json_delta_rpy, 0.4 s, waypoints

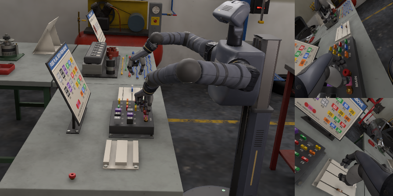R 480 -319 983, 0 0 -100, 100 -7 0, 23, tips 14 28 124, 24 66 125, 6 65 125, -10 40 66, -22 39 60. L 457 5 885, 0 0 -100, -29 96 0, 30, tips 15 -24 125, 24 -69 125, 6 -69 125, -9 -40 61, -22 -40 55. Base. Camera 657 1616 1554, -12 -93 -35, -99 11 5

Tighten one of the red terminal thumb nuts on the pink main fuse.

{"right": {"position": {"x": -0.2, "y": -0.2, "z": -0.2}, "grip": 0.23, "thumb": {"thumb_x": 0.1, "thumb_y": 0.0, "thumb_z": 0.0}, "index": {"index_x": 0.0, "index_y": 0.1, "index_z": 0.0}, "middle": {"middle_x": 0.0, "middle_y": 0.1, "middle_z": 0.0}, "ring": {"ring_x": 0.0, "ring_y": 0.0, "ring_z": 0.1}, "little": {"little_x": 0.0, "little_y": -0.2, "little_z": -0.8}}, "left": {"position": {"x": -1.4, "y": 0.2, "z": 0.5}, "rotation": {"roll": 0.2, "pitch": 0.3, "yaw": 26.4}, "grip": 0.31, "thumb": {"thumb_x": -0.4, "thumb_y": -0.2, "thumb_z": 0.0}, "index": {"index_x": 0.0, "index_y": -0.3, "index_z": 0.0}, "middle": {"middle_x": 0.8, "middle_y": -0.6, "middle_z": 0.0}, "ring": {"ring_x": 0.0, "ring_y": 0.1, "ring_z": 2.6}, "little": {"little_x": 0.0, "little_y": 1.0, "little_z": 4.0}}, "base": {"forward": -0.2, "left": 0.0, "turn_left": 0.0}}
